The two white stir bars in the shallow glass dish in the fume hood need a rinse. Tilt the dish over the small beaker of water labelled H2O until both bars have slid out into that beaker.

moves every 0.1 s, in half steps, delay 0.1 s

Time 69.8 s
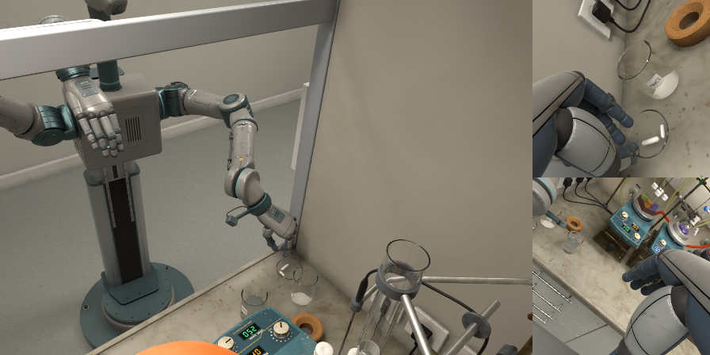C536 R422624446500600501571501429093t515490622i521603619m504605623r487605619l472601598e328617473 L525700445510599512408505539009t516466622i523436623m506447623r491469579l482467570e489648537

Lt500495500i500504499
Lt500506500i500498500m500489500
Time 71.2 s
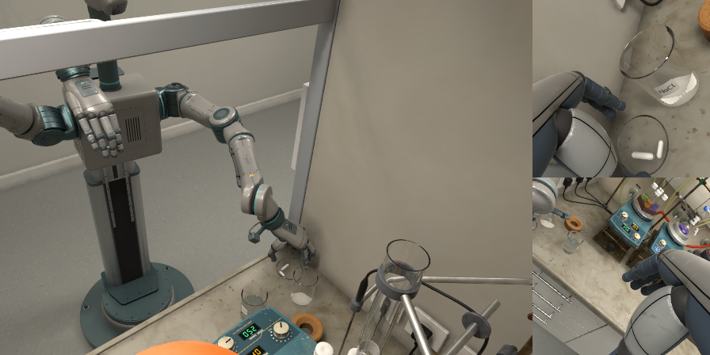C536 R422624446500600501571501429093t515490622i521603619m504605623r487605619l472601598e328617473 L533709443501600507401500513075t515498622i524407622m506407623r491469579l482467570e482656528

Lm500499500
L502500499
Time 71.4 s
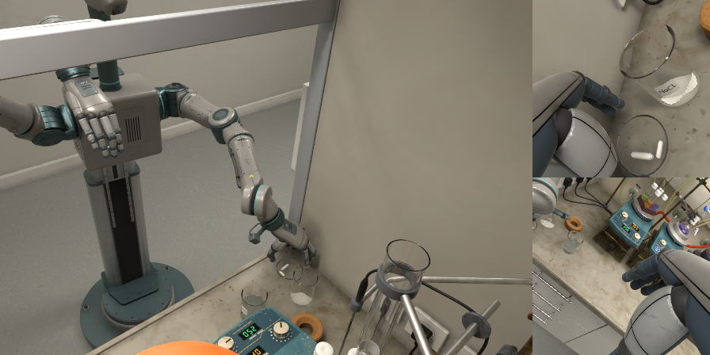C536 R422624446500600501571501429093t515490622i521603619m504605623r487605619l472601598e328617473 L533709443501600507401500512081t515500622i524405622m506404623r491469579l482467570e482656528

L502506499
L500512500
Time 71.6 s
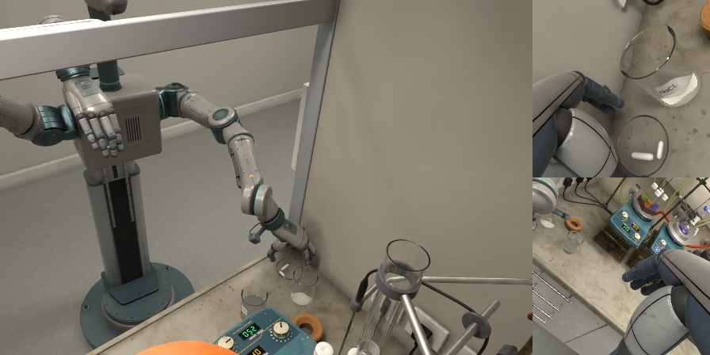C536 R422624446500600501571501429093t515490622i521603619m504605623r487605619l472601598e328617473 L533709443501600507401500512082t515501622i524404622m506404623r491469579l482467570e482656528

L500518500
L500524500
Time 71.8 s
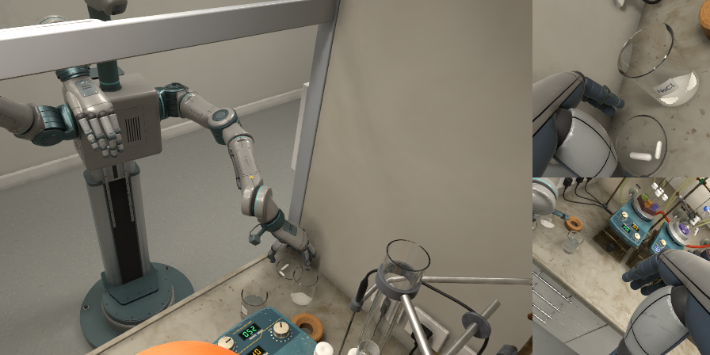C536 R422624446500600501571501429093t515490622i521603619m504605623r487605619l472601598e328617473 L533710443501600507401500512082t515501622i524404622m506404623r491469579l482467570e482657528

L500520500
L500514500
